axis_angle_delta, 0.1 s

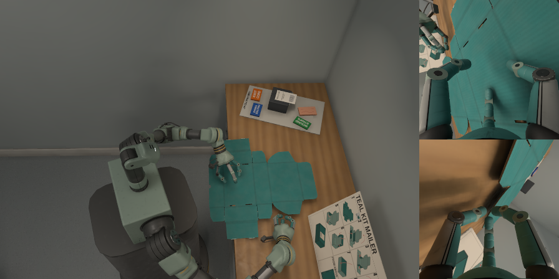R 586 -201 892, 48 71 -52, 29 43 86, 12, tips 0 -14 147, 12 7 146, -12 7 146. L 453 77 884, 14 -75 -64, -83 26 -49, 73, tips 0 44 146, 39 -22 147, -39 -23 147. Base. Camera 67 -613 2356, 20 53 -82, 93 -36 0

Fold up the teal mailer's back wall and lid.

right position: 0.0 0.0 0.0; rotation: -0.14 0.99 0.01 0.1; gripper: 1.2; thumb: 0.0 -0.1 0.0; index: 0.0 0.0 0.0; middle: 0.0 0.0 0.0
left position: -0.6 0.3 -0.1; rotation: -0.35 -0.94 0.04 13.6; gripper: 7.5; thumb: 0.0 0.1 0.0; index: 0.0 -0.1 0.0; middle: 0.0 0.0 0.0
base: 0.0 0.0 0.0
